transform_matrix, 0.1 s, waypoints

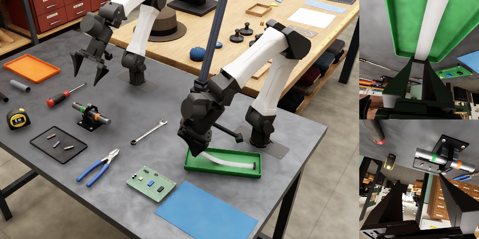R 312 -298 994, 69 1 -72, -37 87 -34, 75. L 277 190 902, 24 -41 -88, 86 52 -1, 24. Camera 965 705 1704, -60 -51 -62, -65 76 0
right matrix: -0.621 -0.369 0.691 0.312 -0.501 0.866 0.012 -0.298 -0.603 -0.339 -0.722 0.994; gripper: 0.075
left matrix: -0.459 0.855 0.239 0.277 0.749 0.518 -0.413 0.190 -0.477 -0.010 -0.879 0.902; gripper: 0.024

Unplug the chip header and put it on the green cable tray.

left matrix: -0.459 0.855 0.240 0.280 0.749 0.518 -0.413 0.186 -0.478 -0.010 -0.878 0.884; gripper: 0.014
